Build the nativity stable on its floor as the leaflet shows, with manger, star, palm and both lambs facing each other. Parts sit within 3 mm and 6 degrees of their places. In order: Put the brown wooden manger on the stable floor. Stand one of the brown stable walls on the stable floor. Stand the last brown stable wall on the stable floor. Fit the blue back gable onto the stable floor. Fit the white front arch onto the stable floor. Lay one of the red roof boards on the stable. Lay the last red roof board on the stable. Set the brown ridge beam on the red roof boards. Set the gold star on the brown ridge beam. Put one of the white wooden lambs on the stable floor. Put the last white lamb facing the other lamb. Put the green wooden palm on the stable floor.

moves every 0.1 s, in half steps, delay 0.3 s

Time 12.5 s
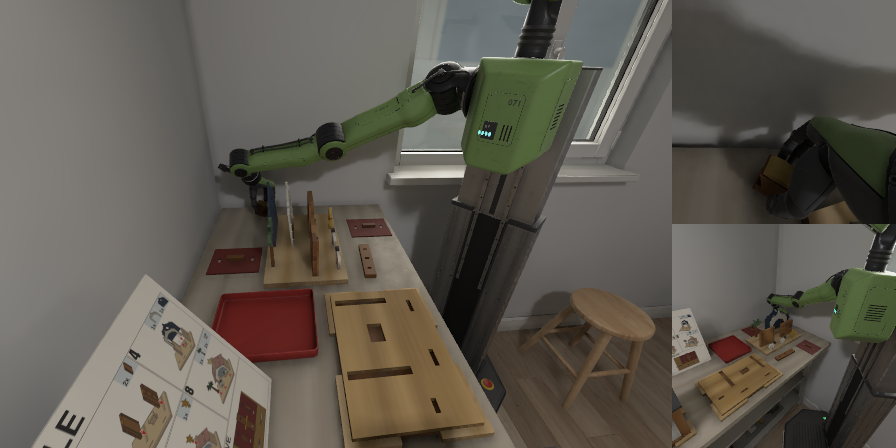C529 R437622498495600503546500589044t515517624i524576625m506576625r490540566e499557476

hold
Rt500505500i500495500m500495500
Rt500504500i500495500m500495500
R500500500t500504500i500495500m500495500
Rt500504500i500495500m500495500
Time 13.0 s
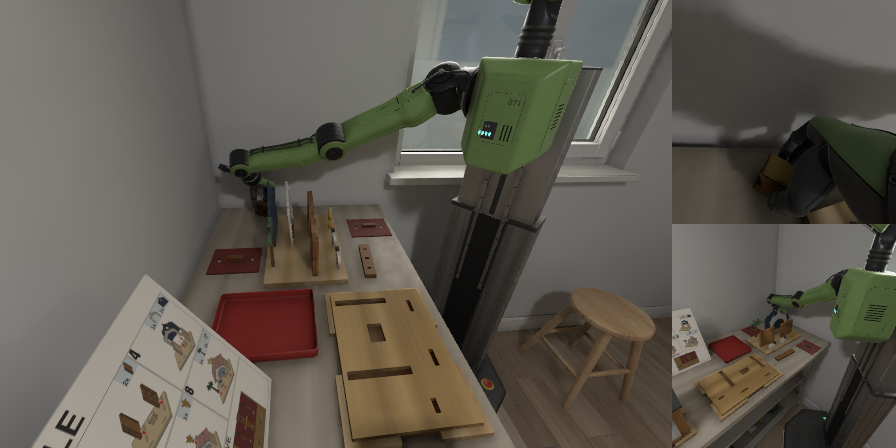C529 R437623498495600503546500589034t515522624i524571625m506571625r490540566e499557476

Rt500500499i500499500m500499500
Rt500505499i500498499m500499499r500500499
Rt500507499m500498499r500500497
Ri500497499
Rm500497499r500500497
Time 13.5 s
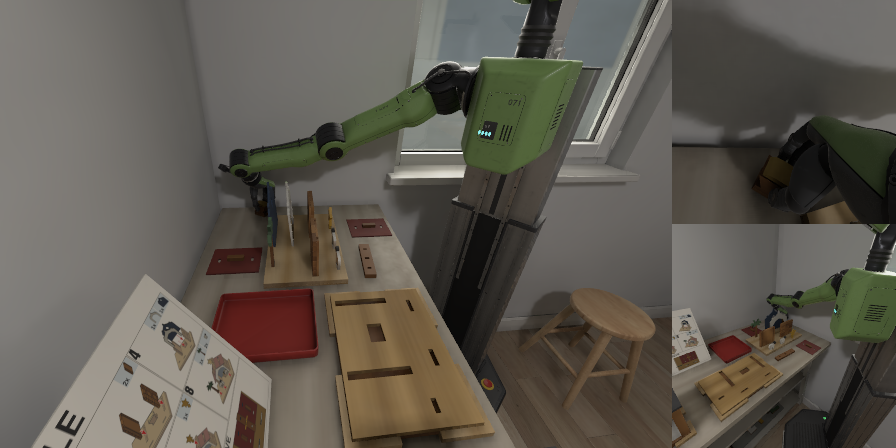C529 R437623498495600503546500589029t515524624i524567626m506567626r490540566e499557476

Rt501505499r500500497
hold
Rr500501498
hold
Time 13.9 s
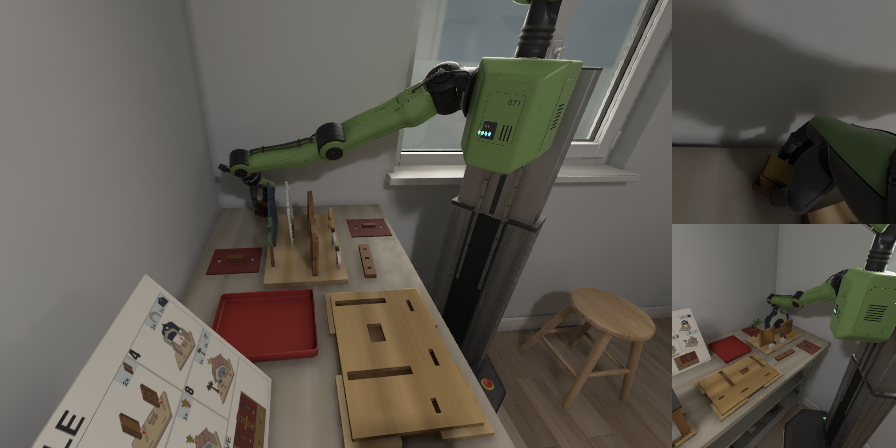C529 R437623498495600503546500589027t515525625i524567625m506567625r490540562e499557476

R500494500
R500482500e500482500
R502464501e500466500
R503452500e502456501
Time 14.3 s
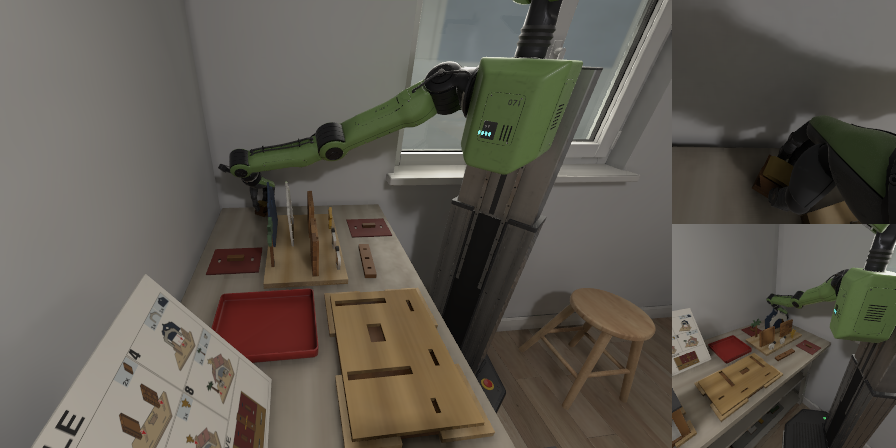C529 R436622498495600503546500589027t515525624i524567625m506567625r490541560e499557476

R503446500e500456503
R503450500e500456503
R500454500e500456500
R500462500e501458498
